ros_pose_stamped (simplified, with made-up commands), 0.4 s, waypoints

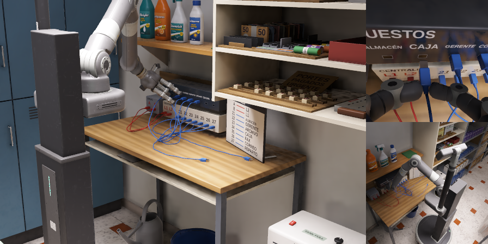R 664 284 971, 69 -17 -70, -14 -98 10, 7, tips 0 -18 159, 30 94 176, 0 13 161, -30 95 177. Camera -931 -1673 1544, 63 72 -27, 75 -66 0
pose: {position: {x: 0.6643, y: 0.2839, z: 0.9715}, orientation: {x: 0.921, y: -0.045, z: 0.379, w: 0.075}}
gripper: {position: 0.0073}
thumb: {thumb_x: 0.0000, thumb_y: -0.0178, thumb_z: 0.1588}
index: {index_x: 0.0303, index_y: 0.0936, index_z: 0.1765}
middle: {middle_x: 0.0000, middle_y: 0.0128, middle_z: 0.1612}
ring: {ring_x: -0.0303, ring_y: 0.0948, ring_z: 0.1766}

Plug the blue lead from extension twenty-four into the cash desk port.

pose: {position: {x: 0.6693, y: 0.2841, z: 0.9713}, orientation: {x: 0.920, y: -0.047, z: 0.378, w: 0.089}}
gripper: {position: 0.0000}
thumb: {thumb_x: 0.0000, thumb_y: -0.0115, thumb_z: 0.1554}
index: {index_x: 0.0303, index_y: 0.0942, index_z: 0.1765}
middle: {middle_x: 0.0000, middle_y: 0.0022, middle_z: 0.1557}
ring: {ring_x: -0.0303, ring_y: 0.0946, ring_z: 0.1760}
